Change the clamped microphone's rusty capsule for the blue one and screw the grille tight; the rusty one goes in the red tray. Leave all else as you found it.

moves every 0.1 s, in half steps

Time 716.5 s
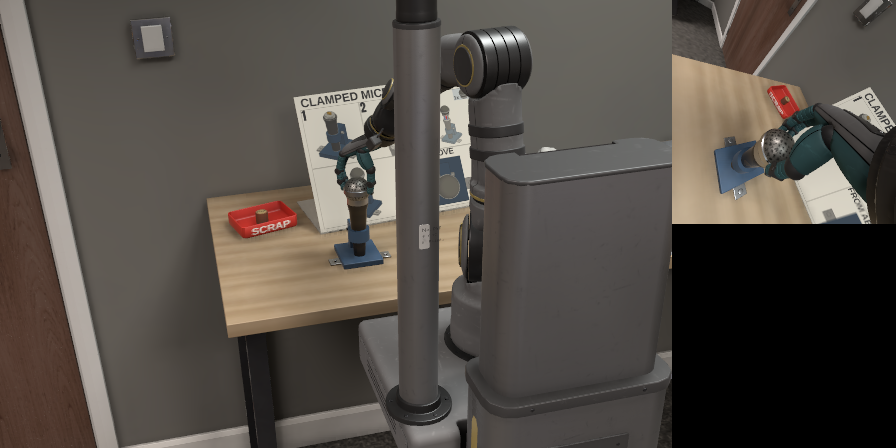C524 R502631592500600500426500567044t507511604i519567606m504567605e549555509

Rt510533491i498480495
R503500504500506500500t512531492m499489498
Ri497481496
Rt513531492i497482496m499490498
R503498504500504500500t514531492
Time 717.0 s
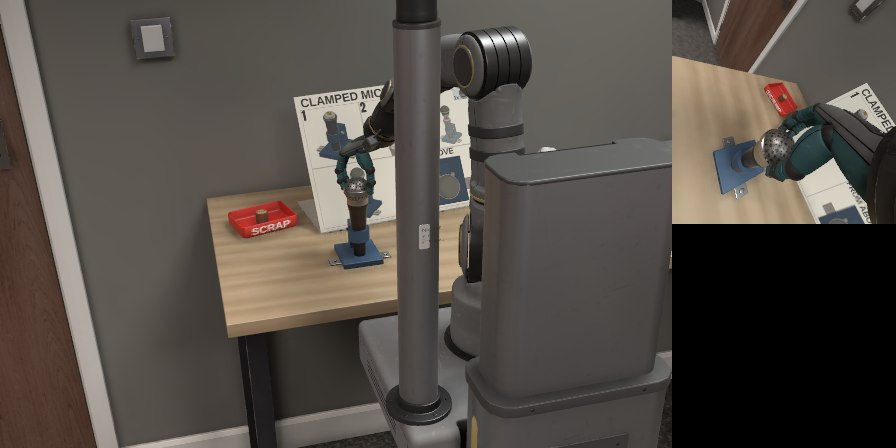C524 R502631592500600500428500570044t506511604i519566605m504567605e549554508

R503500504500516500500
R503500504500532498500
R502500502500544498500t515531492
R505500503500548500500t518531492
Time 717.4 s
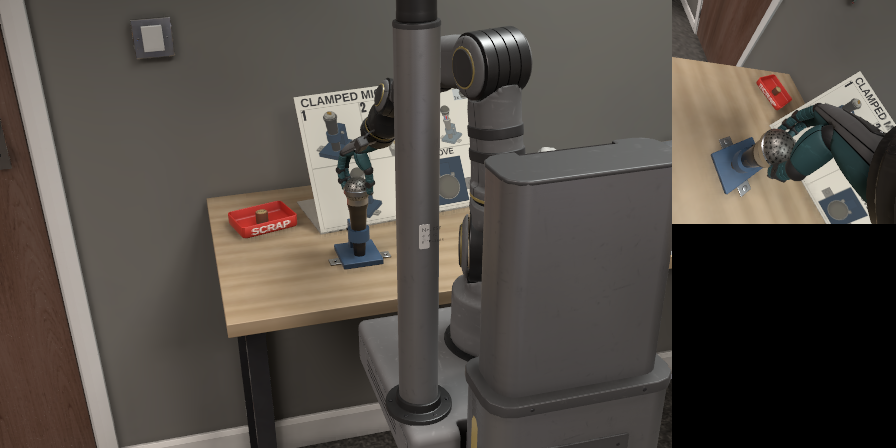C524 R502631592500600500440500580044t504511604i520567605m503568605e548554507

R504498501500546500500
R500498500500542500500t521530492m500492498
R495498497500534500500t520528493m500495499
R495498497500526500500t519527494i497483497
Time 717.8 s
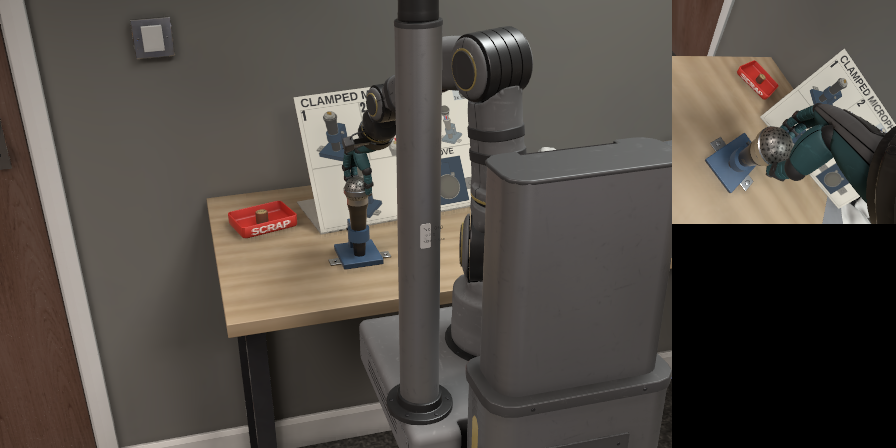C524 R503631593500600500460500591042t508511604i519567605m503565605e547554505

R495498497500520500500t518526494m500496499
R496498499500516500500
R498500498500514500500t517528493m500494499
R498500498500514500500t517530492i498481496
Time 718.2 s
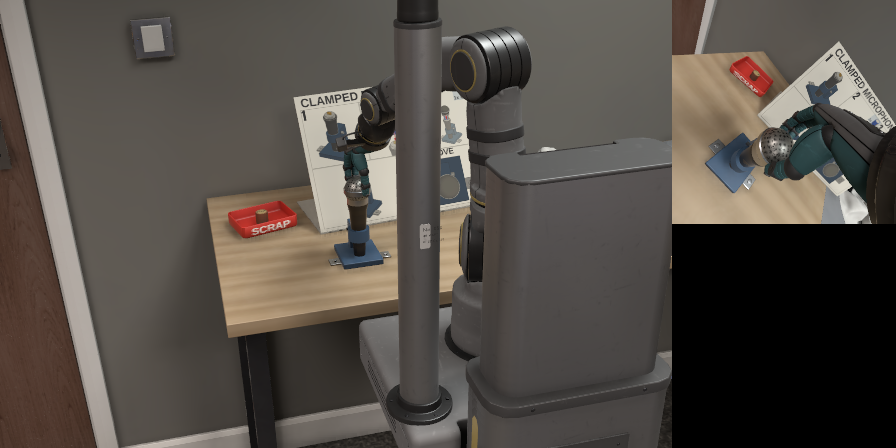C524 R503631592500600500467500594043t508511604i518567605m503566605e547554504

R498500498500522500500t518530492m500493499
R498500498498530500500
R498498500498530500500
R500498500500526500500
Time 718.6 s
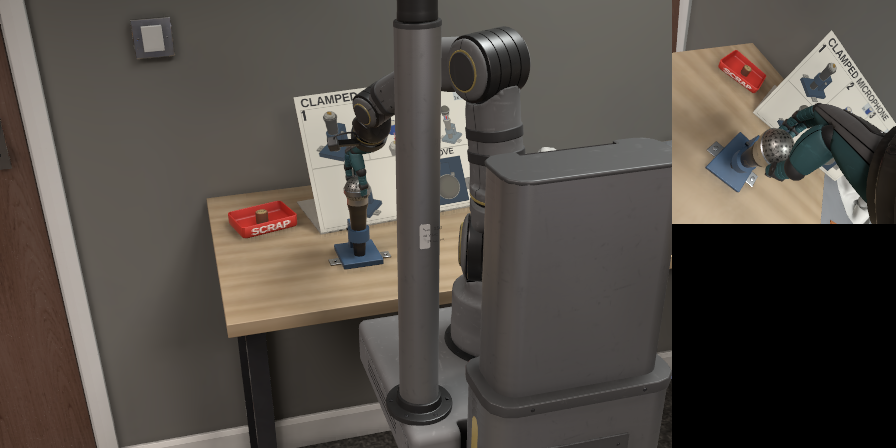C524 R503631592500600500479500598044t507511604i519567605m503567605e547554504

R500500500500520500500
R500500500500518500500
R496498499498516500500
R494498499500516500500
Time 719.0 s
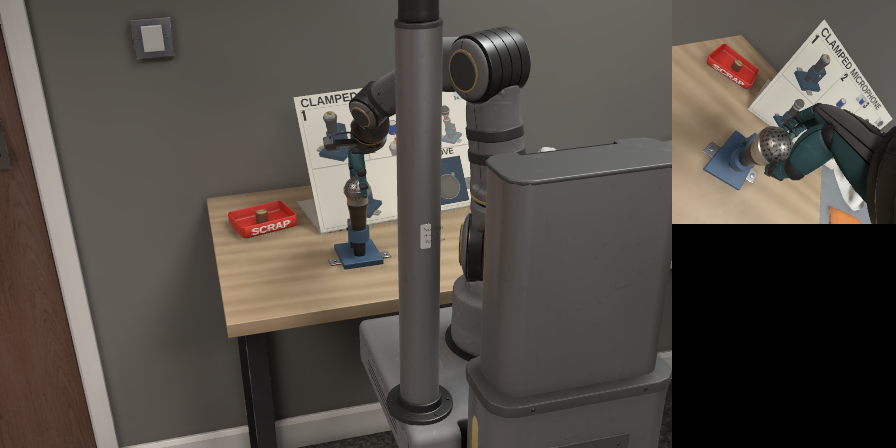C524 R504631592500600500488500599042t508511604i517567605m502564605e546554504

R494498499500522500500t517529493m500496499
R492500499500528500500
R492500499500536500500t517527493i498482496
R492498499500538500500
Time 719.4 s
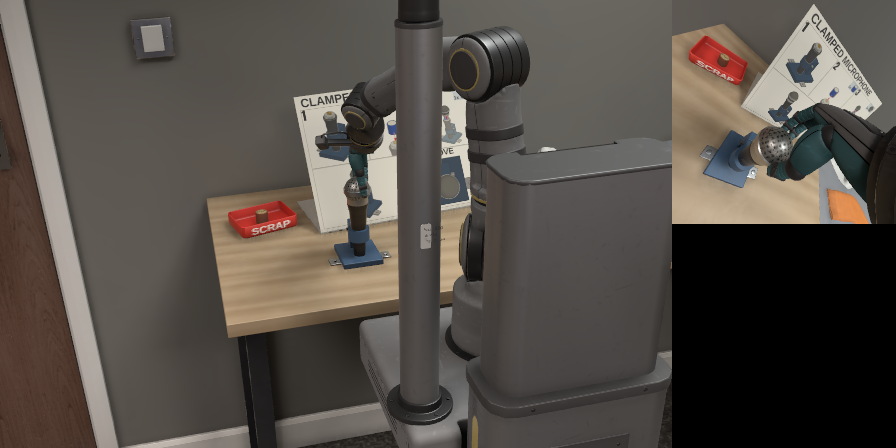C524 R504631592500600500504500600041t505512604i517567605m502564605e546554506

R492498499500538500500t519525494i498483497m500497499
R492498499500538500500i498484497
R492498499500540500500t521524495
R488498502500540500500t510520497i501486498m502497499
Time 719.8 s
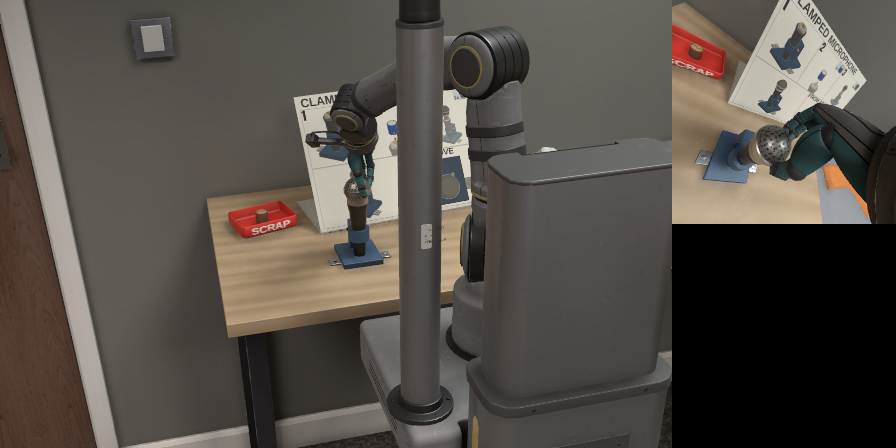C524 R504631592500600500525500597037t503515603i515566605m502562604e547555510

R486498502500538500500t510518497i502488498
R486498502500538500500t512515499i502489499m501499500
R488498502500536500500t515512500i500491499
R488498502498536500500t517510500m500499500e501514546
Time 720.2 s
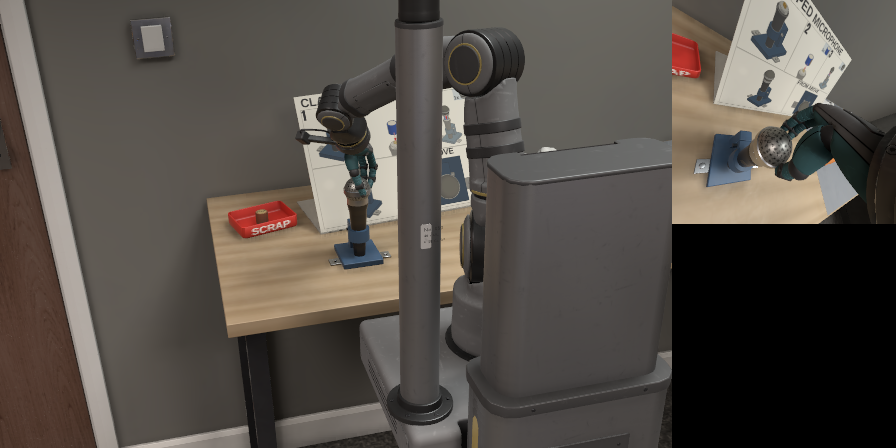C524 R504631592500600501546499589037t498516602i518566605m503563605e547556516

R490498502498536500500t518508501i499493499e501514546
R492498501498538500500t517511500i499492499m500498499
R494498501500538500500t517516499i499489499m500496499
R494500501500536500500t518520497i499486497m500494498
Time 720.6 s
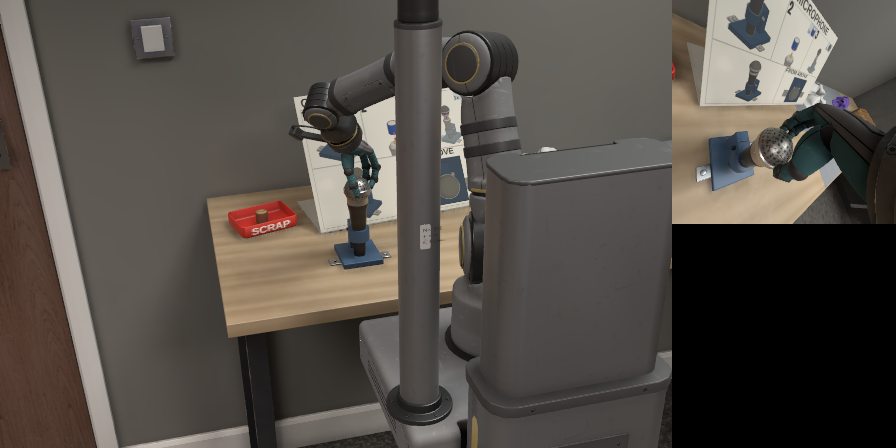C524 R503631592500600500564500577038t498515602i519567606m503565605e547558523

R494500503500536500500t518521496i498485497
R492500503498538500500t520520497
R492498503498538500500t522519498
R491498505498538500500t516516499i499487498m500497500
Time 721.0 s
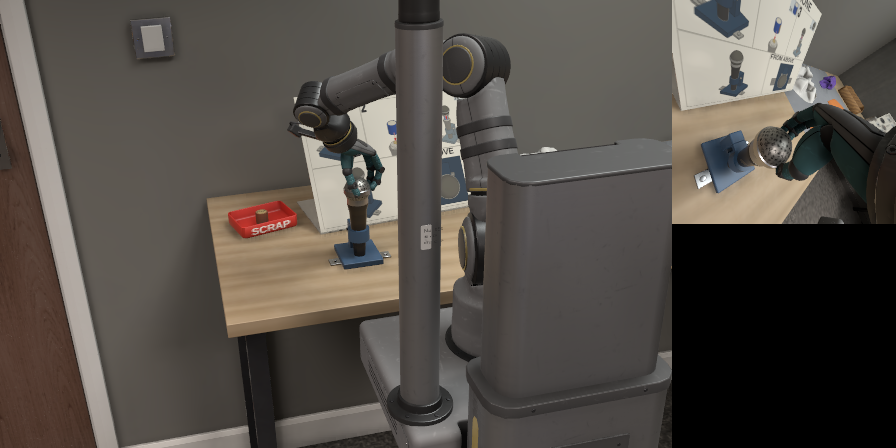C524 R504631591500600500578500562033t496518602i517565605m503562604e545560528

R491498507500538500500t516513499i500489498
R491498507500538500500t517509500i500491499m500499500
R491498505500538500500t518505502i499493499m501500500
R491498505498536500500t519502503i499495500m500501500
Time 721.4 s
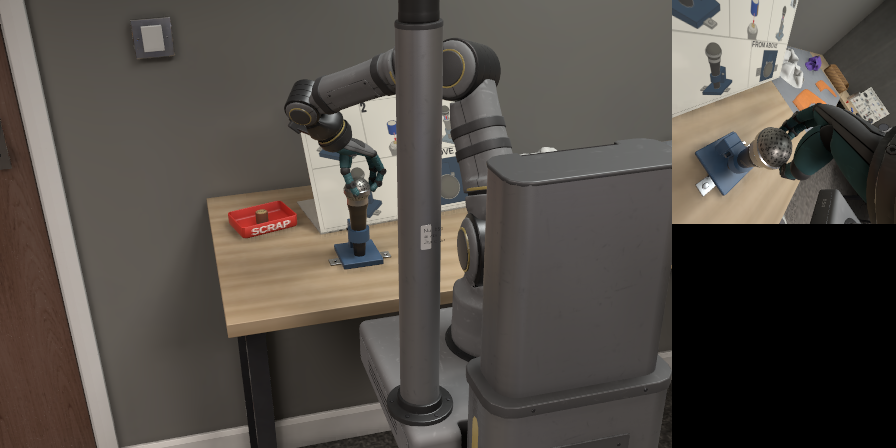C524 R504631591500600501590499544031t493521600i518565605m504563605e542563533

R491498507498528500500t519500503i499496500m500501500
Rm500501500
Rt514508501i499493499m500498500
Rt512517498i499488498m500495499
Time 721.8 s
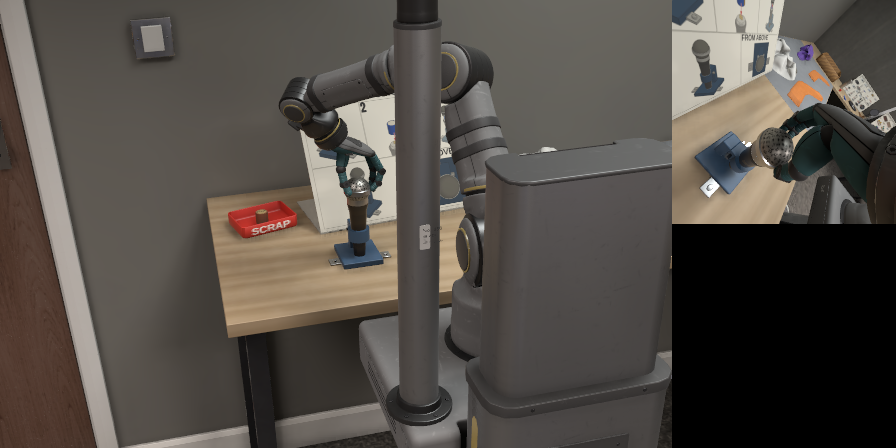C524 R503631592500600500593500536039t497515602i518567605m503566605e541565535

Rt513527494i499481496m500491498
R500500502500500500500t513528494i499480496
Rt513530493i499477495m501488498
hold
R499500504
R500500502500500500500t512530492
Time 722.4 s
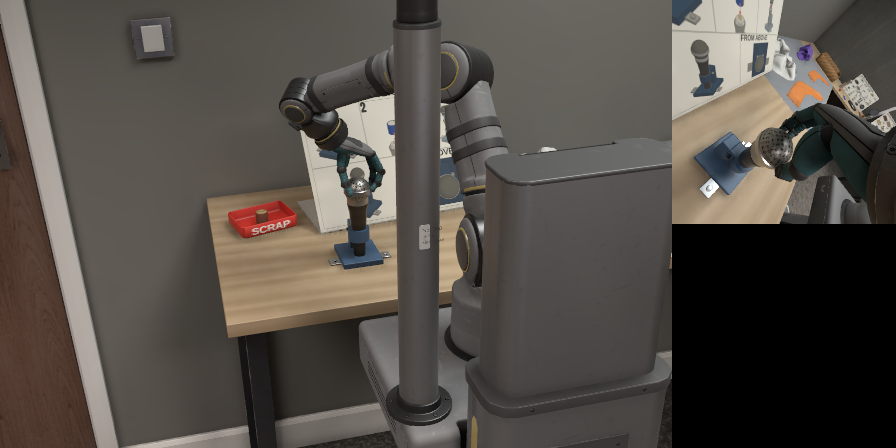C524 R503631592500600501594499535037t497516602i519566605m504564605e541565535

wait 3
Rt511529492i498479495
Rt506517497i499488498m500494498
R497500505498500500500t501502500i500499500m500499500
R497500507496498501500t500499500i500501500m500501500
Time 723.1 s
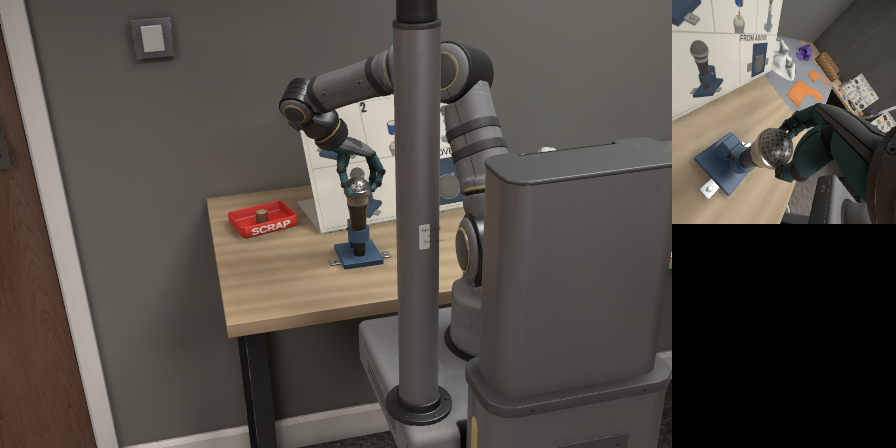C524 R503631592500600501594499535038t496515602i519567606m504565605e541565535

R497500505498490500500t501499500i500501500m500501500
R499500504498470500500t501499500i500501500m500501500
R498500502498434500500t502498500i500502500m500502500
R500500500498404500500t508491502i500508500m500507500
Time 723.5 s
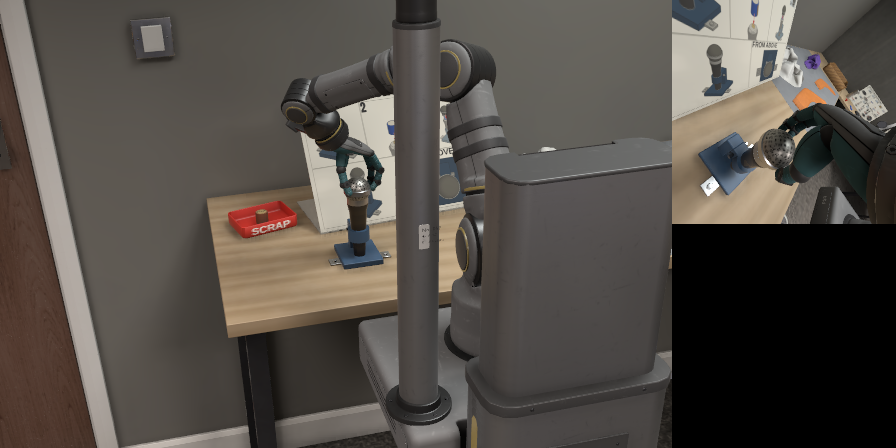C524 R502631592500600500587500550044t495512601i519569606m503568606e542563532

R502498500500388500500t511487502i499511500m501512499
R504498497500384500500t514490502i499507500
R502500500498382500500t510496501i499501499m500502499
R502500500498386500500t506500501i499497500m500498500
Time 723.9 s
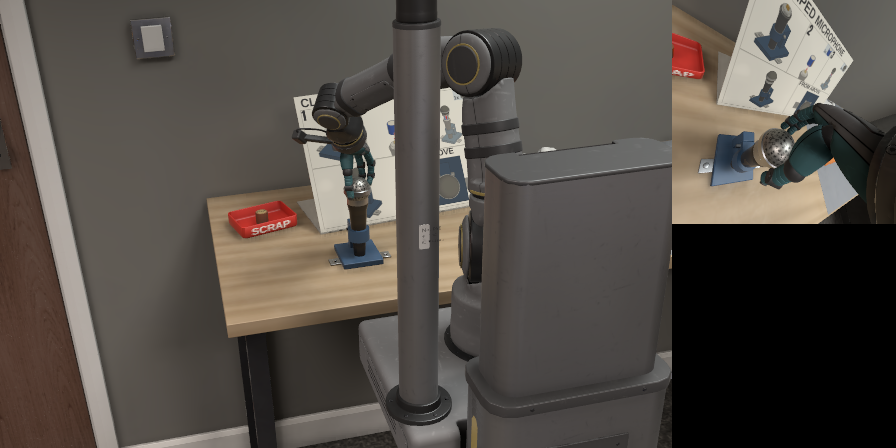C524 R502631592500600499535501594065t510501604i518578606m504579605e547556514

R502500500500396502500
R502498502500404502500t501501500i500499500
R501496504503410504500t501501500
R501496506500414502500
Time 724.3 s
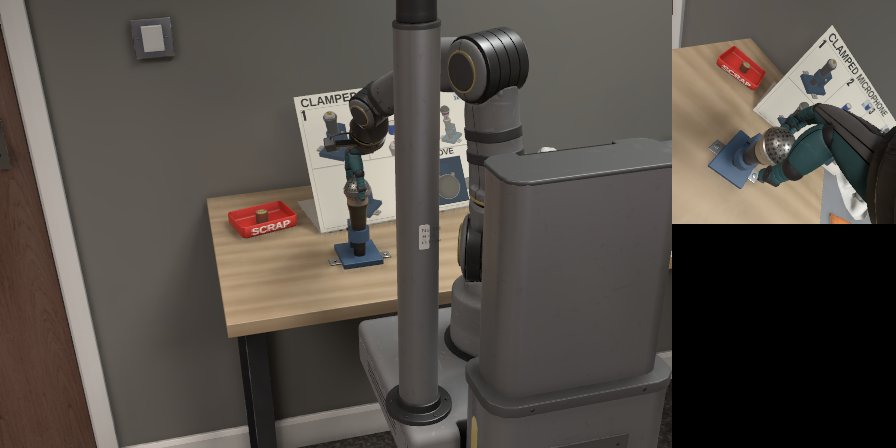C524 R502631591501600499475502597061t512502604i518576605m504576605e547554504

R503496506502414502500
R501498504500408502500
R501498504500402502500
R498498502500424502500
